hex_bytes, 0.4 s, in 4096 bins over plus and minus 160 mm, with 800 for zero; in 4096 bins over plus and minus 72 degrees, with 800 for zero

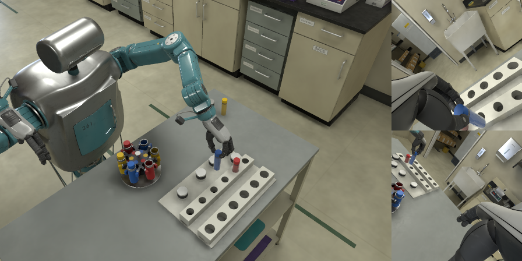R -463 695 625, 0 100 0, 82 0 -57, 96, tips 15 -12 123, 21 106 124, 4 106 125. L 80 834 741, 0 100 -1, -83 1 56, 17, tips 15 -31 124, 21 -63 125, 4 -63 125. Base. Camera 1016, 0 70 71, 100 -1 0

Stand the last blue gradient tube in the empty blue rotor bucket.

800800800800800800000800800800800800800800800800903C65727800800800FAB80080E80D7FE7F380D800800800800800800
